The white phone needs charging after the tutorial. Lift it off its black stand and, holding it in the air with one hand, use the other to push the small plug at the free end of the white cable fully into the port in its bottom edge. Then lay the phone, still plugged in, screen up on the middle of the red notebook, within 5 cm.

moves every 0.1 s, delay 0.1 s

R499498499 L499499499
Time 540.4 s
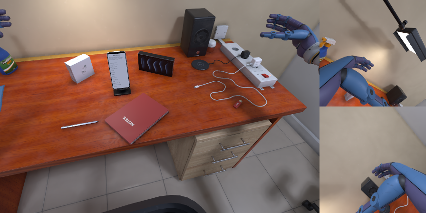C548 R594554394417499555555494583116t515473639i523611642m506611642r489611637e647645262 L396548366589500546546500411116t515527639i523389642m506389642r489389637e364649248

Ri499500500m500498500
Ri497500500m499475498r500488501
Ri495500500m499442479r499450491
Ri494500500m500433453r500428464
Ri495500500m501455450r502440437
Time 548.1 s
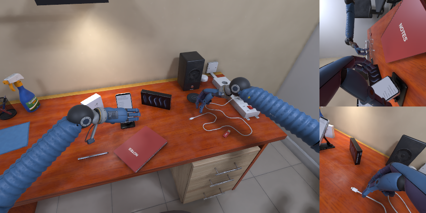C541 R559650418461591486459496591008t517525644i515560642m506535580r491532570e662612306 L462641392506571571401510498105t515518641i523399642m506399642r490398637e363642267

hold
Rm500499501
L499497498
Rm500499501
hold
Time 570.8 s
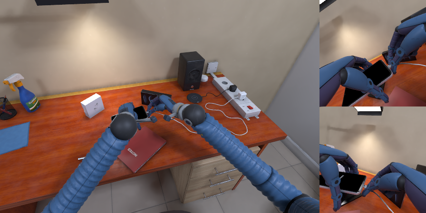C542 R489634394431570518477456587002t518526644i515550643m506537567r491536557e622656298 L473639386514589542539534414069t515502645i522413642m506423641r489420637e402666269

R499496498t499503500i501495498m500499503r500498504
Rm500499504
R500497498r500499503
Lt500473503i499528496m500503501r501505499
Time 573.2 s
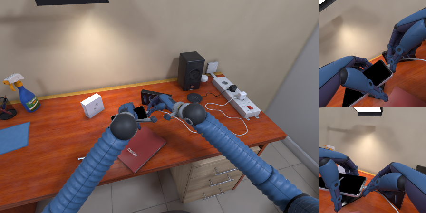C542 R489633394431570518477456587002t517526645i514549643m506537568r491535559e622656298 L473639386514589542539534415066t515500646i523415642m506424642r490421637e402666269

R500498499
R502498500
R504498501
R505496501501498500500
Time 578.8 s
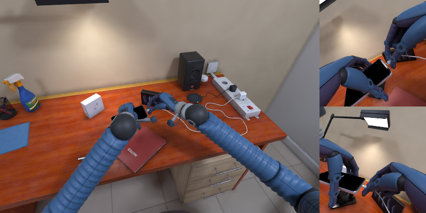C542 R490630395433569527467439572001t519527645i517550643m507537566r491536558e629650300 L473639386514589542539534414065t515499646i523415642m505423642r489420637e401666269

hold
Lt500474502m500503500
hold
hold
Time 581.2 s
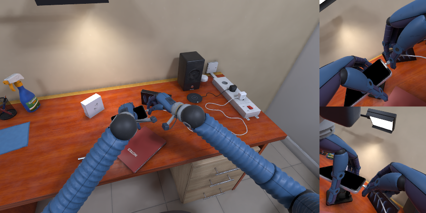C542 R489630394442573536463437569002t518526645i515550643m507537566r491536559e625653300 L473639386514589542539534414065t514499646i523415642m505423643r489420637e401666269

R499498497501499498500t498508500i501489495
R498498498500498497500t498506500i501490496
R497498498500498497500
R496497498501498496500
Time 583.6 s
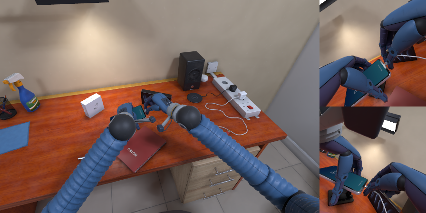C542 R486630392446575538462437568000t514529644i514550643m507538566r491536557e619657300 L473639386515589543539535415066t513500646i522415642m505423642r489420638e401666268

R494500496e489508495
R494500496500500500500e494504498
hold
hold
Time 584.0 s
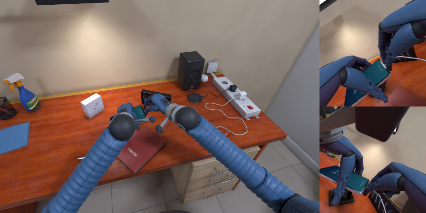C542 R485630392446575539462438568000t515530645i514551643m507537566r491536557e617659299 L472639386515589543539535415066t513500646i521415642m505423642r489420638e401666268

hold
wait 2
R498499497
R501498499
R502498500
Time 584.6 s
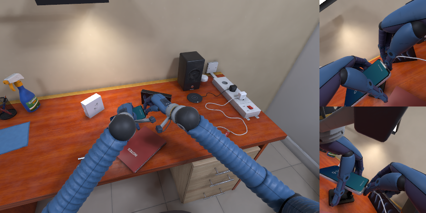C542 R486630392446575538462438568000t516530645i514551643m507537566r491536557e618658299 L473639386515589543539535415066t514500646i522415642m505423642r489420638e401666268

R503498500t504528496i506470484 Lt507472502
R502498499t501510500i502489496
R501498499t499500500i500501500
Rt498499500
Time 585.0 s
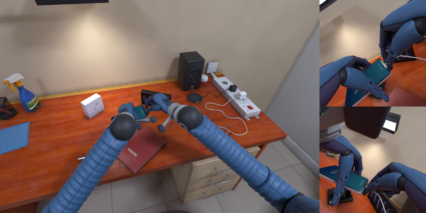C542 R487630393446575538462438568001t517529645i514553644m507537566r491536557e619657299 L473639386515589543539535415067t517501646i522415642m505423642r489420638e401666269

R499498499i500500499 Lt502472502
Rt499499500i500499499
Rt499496500i500501499
Rt499491500i501506498m500500502r500498504 Lt500473502
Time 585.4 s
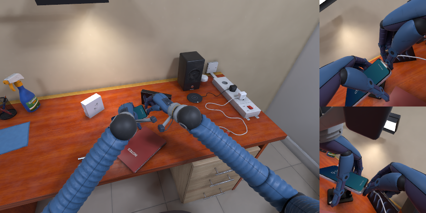C542 R487630393446575538462438568003t516528645i514555644m507537566r491536557e619657299 L473639386515589543539534414067t518501646i522415642m505423642r489420638e401666269

Rt498488500i501510498m500496505r500498506
Rt498488499i501507499m500498509r500498506
Rt497490498i500502500m500499507r500499507
R500498499t498496499m500500505r500498506
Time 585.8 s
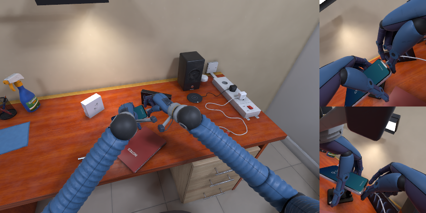C542 R487630393446575538462438568017t516516645i515563642m506534571r491533564e619657299 L473639386514589542539534414067t517501646i522415642m505423642r489420638e402666269

R502498500t499502500i500498500m500500503r500498505 Lt500473502i499525497
R503497500498500501500t499504500
R504497501493498502500t499505500
R504498502489497503500t499505500m501500503r500500501
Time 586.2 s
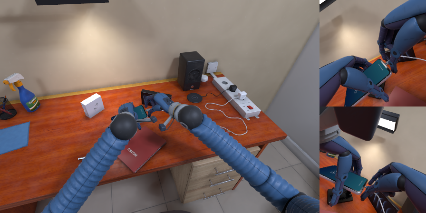C542 R488629393445575536462439570016t516517644i515561642m506535573r491531570e620657299 L473639386514589542539534414067t516501646i522415642m505423642r489420637e402666269

R504498503487496504500
R503499501487496505500
R503498501489496504500t498502500m500500503 Lt500473502
R502499500492498502500
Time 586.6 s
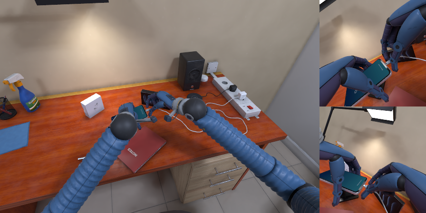C542 R490630393438577517461451578013t517520645i515561642m507535574r491531571e627649305 L473639386514589542539534414067t515500646i522415642m505423642r489420637e401666269

R500498499496499501500
Rm500500503
hold
hold
R500500500
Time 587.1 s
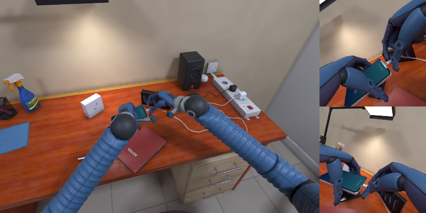C542 R490630393438577514461454580013t516521645i515561642m506536575r491531571e627648306 L473639386514589542539534414066t515500646i522415642m505423642r489420637e401666269

R500501500
hold
Rm500500503
Rm500498506
Rt499505500i500496501
hold
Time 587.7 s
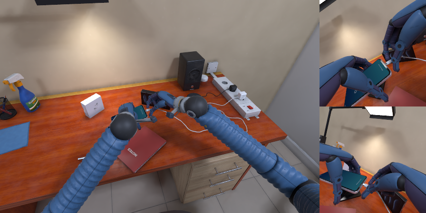C542 R490631393438577514461454580012t516521645i515561642m506535577r491531571e627648306 L473639386514589542539534414066t515500646i522415642m505423642r489420637e401666269

Ri500495500
Rt499504499i500493499
Rt499504499m500500502
Rt499504499i500499500
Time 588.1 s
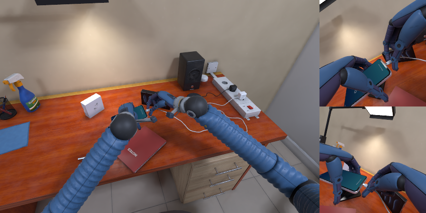C542 R490631393438577514461454580006t516525644i515556643m506534579r491531571e627648306 L473639386514589542539534414066t515500646i522415642m505423642r489420637e401666269

Rt499505499m500500502
Rt499506499i501492497m500500501
Rt500520499i503477490m501500497r500501497
Rt501534495i505465481m501500496r500500496
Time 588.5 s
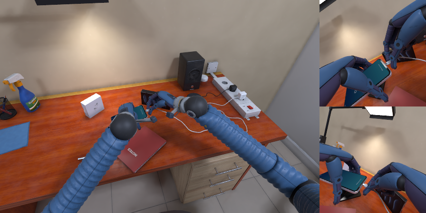C542 R490631393438577514461454580000t517531644i515555643m506535580r491531570e627648306 L473639386514589542539534414066t514500646i523415642m505423642r489420637e401666269

Rt501539493i505463478m500500496r500500496
Rt501538492i505462478m500500496r500501496
Rm500500496r500501496
Rr500501496
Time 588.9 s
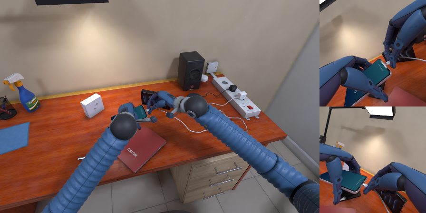C542 R490631393438577514461454580000t516533645i515554642m506536577r491532565e627648306 L473639386514589542539534414066t514500646i523415642m505423642r489420637e401666269

Ri506462477m500500496r500501497
Rt502537492r500501497
Rr500501497
hold
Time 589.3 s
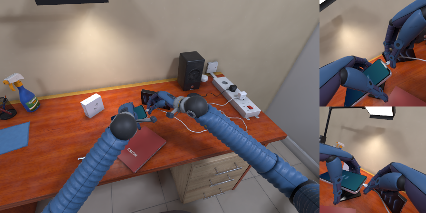C542 R490631393438577514461454580000t516533645i515554642m506536576r491533561e627648306 L473639386514589542539534414066t514500646i523415642m505423642r489420637e401666269

Rm501500496r500502498
R499498498501500498500
R498497498503501495500
R496496497504502491500
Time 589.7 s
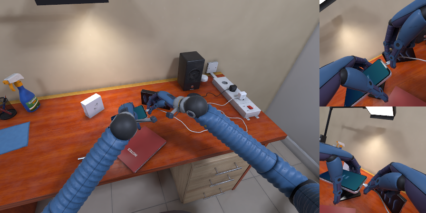C541 R493630393440579516460454579000t516533644i515554642m506536575r491536558e630647306 L477638386514589542538534414066t514500646i522415642m505423642r489420637e404665269

R495495496505503489500
R495495496505503489500e487503509
R495495496504503490500
R494496495504502492500
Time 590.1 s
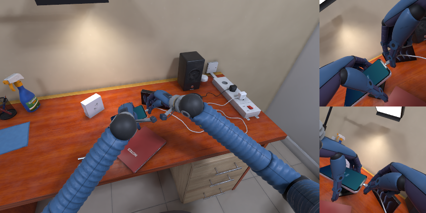C542 R489630393452585523457455578000t516533644i515554642m506536575r491536558e623649310 L473639386514589542539534415066t514500646i522415642m505423642r489420637e401666269

R494498495503501494500
R494499496
hold
R497499497500500499500
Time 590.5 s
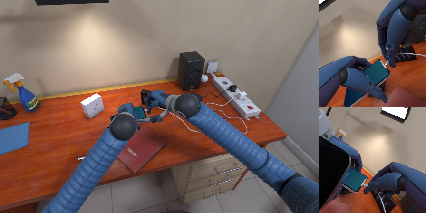C542 R489629393458587526455455577000t516533644i515554642m506536575r491536558e620649313 L473639386515589543539534415066t512500646i522415642m505423642r489419637e401666268

R497499497
R497499497500500500500
hold
R497500497
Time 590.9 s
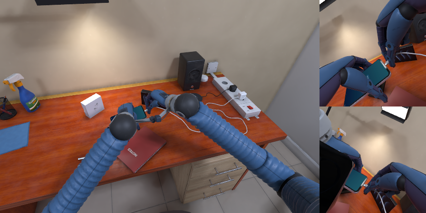C542 R489629392459587527455455577000t516533644i515554642m506536575r491536558e620649313 L473639386515589543539534415066t512500646i522415642m505423642r489419637e401666268

R495500496
R493501495 Lt505473502m500503500r500504500
R492501495500501501500
R491501494t503539491i507463478 Lt504467502i499523496m501506498r501506499
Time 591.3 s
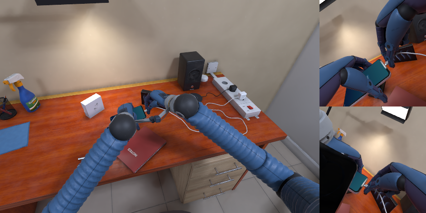C542 R488629392459587527455455577000t515533644i515554642m506536575r491536558e619649313 L473639386515589543539534415067t512501645i522415642m505423642r489419638e401666268

R491501494500501500500
R491502494500501499500
R493502496
hold
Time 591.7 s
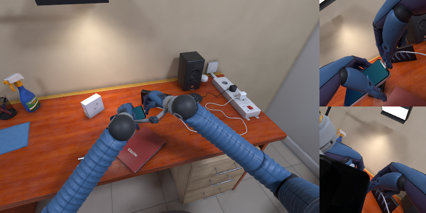C542 R486629391459587527456455578000t515534644i514555642m506536575r491536558e618650313 L473639386516589543539534414064t511498646i522415642m506423641r489419637e401666268

hold
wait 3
R495503498500500501500
R496504498499500503500
R497505499499500504500
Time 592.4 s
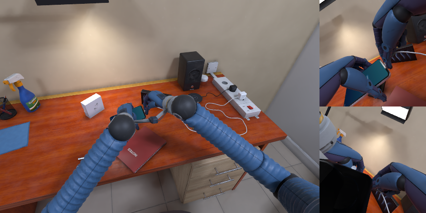C542 R486629391458587527457455578000t515534644i514555642m506536575r491536558e618651312 L472639386515589543539534415064t510498646i522416641m506423641r489419637e401666268

R496505499499499503500
R495504498500499502500
R494503498
hold
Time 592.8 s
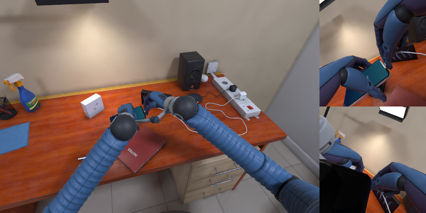C542 R486630391455586525458455579000t515534644i514555642m506536575r491536558e618651311 L472640386513589543540535415064t510498646i522416641m506423641r489419637e401666268

hold
hold
R497503499499498504500
R500503500497497508500
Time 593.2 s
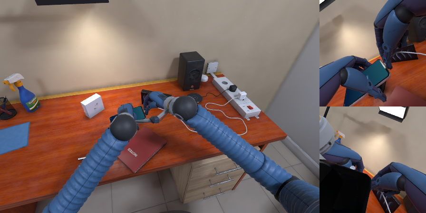C542 R486630391453585525459454579000t515534644i514555642m506536575r491536558e619651311 L472640386513589543540535415064t510498646i522415641m506423641r489419637e401666268

R501502500496497510500e508503488
R502501499496497510500
R501501499496497510500
R501501500496497509500
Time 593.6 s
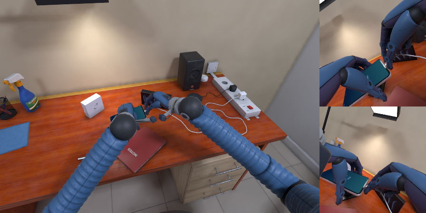C542 R487630392441579518462454580000t516534644i514555642m507536575r491536558e623651306 L473639386514589542539534415064t512498646i522415641m506423641r489419637e401666269

R500500499498498506500 Lt502469501r500505499
hold
hold
hold
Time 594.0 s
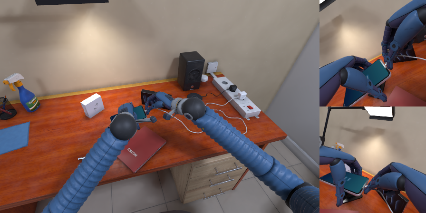C541 R491629391437576516463453580000t516534644i514555642m507536575r491536558e628650304 L476638386515589542539534414065t511499646i522415641m506423641r489419637e404665269

R499500499t501538492m500500496
R501499500t501528495i506471485m500500497
Rt500510499i502489496m500500499
R500499499t500499500i500501500m501500500
Rm501500500
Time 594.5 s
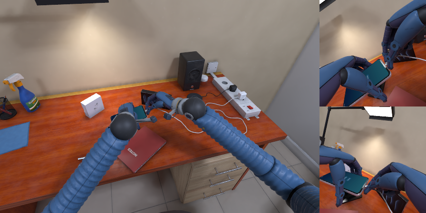C542 R488630392437576515463453580000t516533644i514555643m506536575r491536558e625650305 L473639386514589542539534415065t511499646i522415641m506423641r489419637e402666269

Ri500500499m500500499
Rt499499500i500500499m500500499
Rt499497500i500502499
Rt498491501i500505500m500499501r500498503
Rt498487501i501507500m500500502r500497507
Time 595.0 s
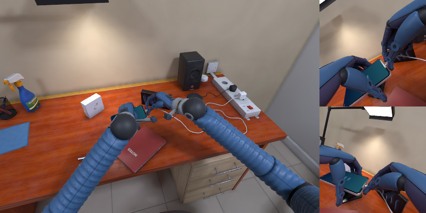C542 R488630392437576515463453580001t517531644i514559642m507536575r491536558e625650305 L473639386514589542539534415065t511499646i522415641m506423641r489419637e402666269

Rt497487500i501503500m500500503r500496508
Rt498495499i501499500m500500503r500499507
Rt498500499m500500503r500499505 Lt501469501r501505500
Rt499501499i500498500r500500504
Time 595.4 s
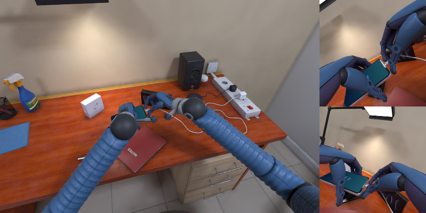C542 R488630392437576515463453580011t516522644i515562642m506534579r491532568e625650305 L473639386514589542539534414065t511499646i522415641m506423641r489419637e402666269

Rt499500499m500501502
R500498499m500501502
R502499500499500500500
R505499502t499497499
R507499503499500501500
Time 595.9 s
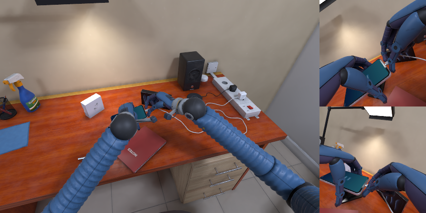C542 R488631392437576515463454581008t517525644i515562642m506535580r491532570e626650305 L473639386514589542539534414067t511501645i522415641m506423641r490418637e402666269

R506499503499500501500m500500502
R503499501
hold
hold
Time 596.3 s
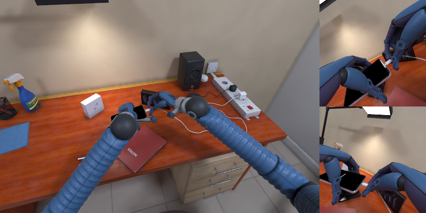C541 R494630393436576514464454581008t517525644i515562642m506534580r491532570e631647304 L477638386514589542538534414067t511501645i522415641m506423641r490418637e404665269

R499497499501501496500
R499496499502503492500
R499495499503504491500e489503508
R499495498503504491500t499496498e489503507
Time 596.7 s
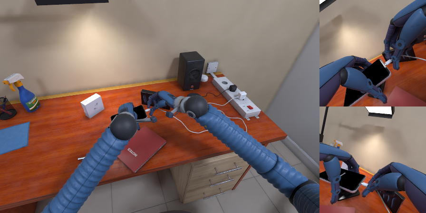C541 R494630394441579516463455582008t517525644i515562642m506534581r491532570e630647306 L477638386514589542538534414067t511501645i522415641m506423641r490418637e404665269

R499497498501502494500
hold
hold
R499498499
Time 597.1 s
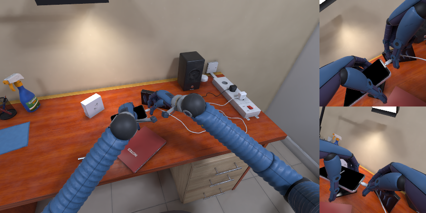C542 R491630394448583519462457582006t517527644i515562642m506534581r491532570e624649309 L473639386514589542539534414067t511501645i522415641m506423641r490418637e402666269

hold
Lt503466502r500505499
hold
R498498498
R497497497
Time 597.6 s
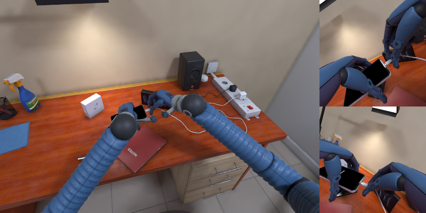C542 R491630394448583519462457582006t517527644i515562642m506535581r491532570e624649309 L473639386514589542539534414067t511500645i522415641m506423641r490418637e402666269

hold
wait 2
R499497498
R498497497t499501498i500498500
Rt499505498i500495500
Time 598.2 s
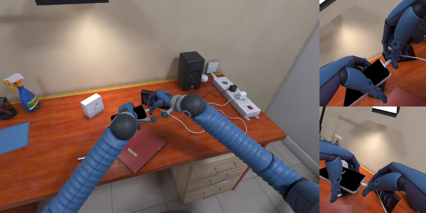C542 R490630393448583519462457582006t517527644i515562642m506535581r491532570e624649309 L473639386514589542539534414067t511500645i522415641m506423641r490418637e402666269

Rt499505498i500494500
Rt498498498i500494499
Rt499507498i501491496m500500499r500500499
Rt500522496i503477490m500500497r500500497
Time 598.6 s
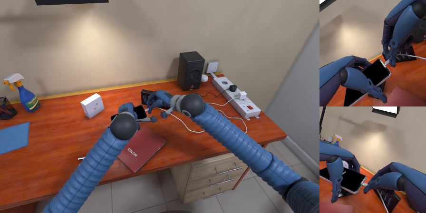C542 R490630393448583519462457582000t517535644i515559643m506535581r491532570e623649309 L473639386514589542539534414067t511500645i522414641m506423641r490418637e402666269

Rt501538491i504466481r500500496
Rt502540490i505462479m500500497r500500496
Rt502541489i504460478m500500496r500501496
Rm501500496r500501496
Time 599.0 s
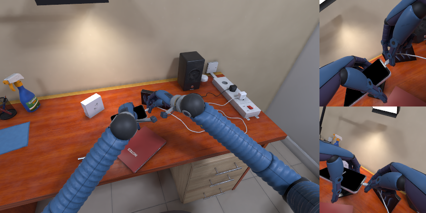C542 R490630393448583519462457582000t517538643i516558642m506536579r491532566e623649309 L473639386514589542539534415067t512500645i522414641m506422641r490418637e402666269

Rm501500496r500501497
Ri505460477m501500496r500501497
Rt503539490m500500496r500501497 Lt501466502m500506498
hold
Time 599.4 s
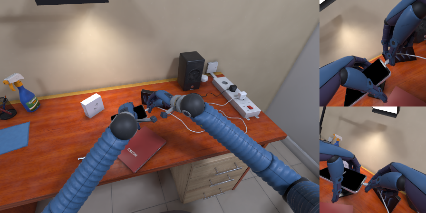C542 R490630393448583519462457582000t516539643i516559643m506536577r491534560e623649309 L473639386514589542539534415064t512497646i522414641m506422641r490418637e402666269

Rm500500496r500501497
Lt499471500i499525496m500507498r500506500
R499498499501501500500
R498498497t504539490m500500496r500502499
R497498496500502500500
R496499496500503500500
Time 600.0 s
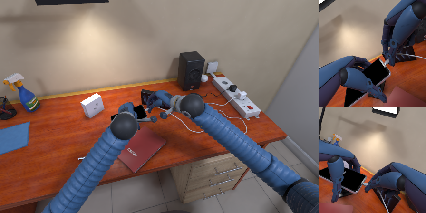C542 R490630393448583520462456582000t516539643i516559643m506536576r491535558e623650308 L473639386514590542539534415067t510500645i523414641m506422640r489417637e402666269

R496499496 Lt503466502i499524497m500506499r501506499
R495499496m501500496
hold
R496499497
